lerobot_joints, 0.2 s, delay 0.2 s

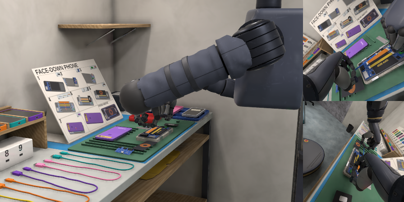R joints 6 44 -3 111 84 -88 -59, 405 -261 896, 1 7 -100, 14 99 7, 0, tips 17 40 106, 20 51 107, 7 44 68, -10 42 60, -22 40 55. L joints 65 7 -92 106 24 -92 89, 449 -97 907, 7 -1 -100, -99 16 -7, 0, tips 18 -36 106, 19 -54 108, 7 -44 67, -10 -41 61, -22 -41 55. Torso joints 731. Base. Camera 54 1215 1291, 27 -94 -20, -96 -27 0
{"right_j1.pos": 5.9, "right_j2.pos": 44.5, "right_j3.pos": -3.0, "right_j4.pos": 111.2, "right_j5.pos": 83.8, "right_j6.pos": -88.0, "right_j7.pos": -58.8, "right_grip.pos": 0, "right_thumb_x.pos": 16.9, "right_thumb_y.pos": 39.6, "right_thumb_z.pos": 106.0, "right_index_x.pos": 19.7, "right_index_y.pos": 51.2, "right_index_z.pos": 107.4, "right_middle_x.pos": 6.7, "right_middle_y.pos": 44.2, "right_middle_z.pos": 67.6, "right_ring_x.pos": -10.1, "right_ring_y.pos": 41.6, "right_ring_z.pos": 60.1, "right_little_x.pos": -21.7, "right_little_y.pos": 40.3, "right_little_z.pos": 54.5, "left_j1.pos": 65.0, "left_j2.pos": 7.0, "left_j3.pos": -92.1, "left_j4.pos": 106.5, "left_j5.pos": 23.9, "left_j6.pos": -91.9, "left_j7.pos": 88.8, "left_grip.pos": 0, "left_thumb_x.pos": 17.6, "left_thumb_y.pos": -36.1, "left_thumb_z.pos": 105.7, "left_index_x.pos": 19.0, "left_index_y.pos": -53.6, "left_index_z.pos": 108.1, "left_middle_x.pos": 6.7, "left_middle_y.pos": -43.6, "left_middle_z.pos": 67.4, "left_ring_x.pos": -10.1, "left_ring_y.pos": -41.0, "left_ring_z.pos": 60.7, "left_little_x.pos": -21.8, "left_little_y.pos": -40.6, "left_little_z.pos": 54.7, "t1.pos": 730.7, "forward.pos": 0.0, "left.pos": 0.0, "turn_left.pos": 0.0}

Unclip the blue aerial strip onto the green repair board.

{"right_j1.pos": 5.9, "right_j2.pos": 44.5, "right_j3.pos": -3.0, "right_j4.pos": 111.3, "right_j5.pos": 83.8, "right_j6.pos": -88.1, "right_j7.pos": -58.7, "right_grip.pos": 1, "right_thumb_x.pos": 17.0, "right_thumb_y.pos": 41.0, "right_thumb_z.pos": 105.2, "right_index_x.pos": 19.8, "right_index_y.pos": 49.0, "right_index_z.pos": 106.4, "right_middle_x.pos": 6.7, "right_middle_y.pos": 44.2, "right_middle_z.pos": 67.7, "right_ring_x.pos": -10.3, "right_ring_y.pos": 41.2, "right_ring_z.pos": 59.6, "right_little_x.pos": -20.8, "right_little_y.pos": 40.2, "right_little_z.pos": 54.1, "left_j1.pos": 67.0, "left_j2.pos": 21.1, "left_j3.pos": -90.0, "left_j4.pos": 108.4, "left_j5.pos": 26.9, "left_j6.pos": -80.5, "left_j7.pos": 80.4, "left_grip.pos": 0, "left_thumb_x.pos": 17.9, "left_thumb_y.pos": -37.9, "left_thumb_z.pos": 104.9, "left_index_x.pos": 19.3, "left_index_y.pos": -51.6, "left_index_z.pos": 107.1, "left_middle_x.pos": 6.7, "left_middle_y.pos": -43.7, "left_middle_z.pos": 67.4, "left_ring_x.pos": -10.3, "left_ring_y.pos": -41.5, "left_ring_z.pos": 60.2, "left_little_x.pos": -21.5, "left_little_y.pos": -40.8, "left_little_z.pos": 54.5, "t1.pos": 729.6, "forward.pos": 0.0, "left.pos": 0.0, "turn_left.pos": 0.0}
